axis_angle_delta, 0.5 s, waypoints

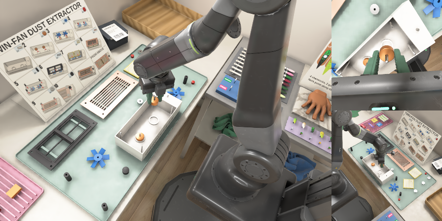R 434 -78 128, 0 0 -100, -61 -79 0, 30. Base. Camera 205 380 790, 21 -54 -82, -85 -51 12

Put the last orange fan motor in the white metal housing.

position: -1.7 1.9 -0.5; rotation: 0.99 -0.05 -0.12 0.2; gripper: 1.6
base: 0.0 -0.1 0.0
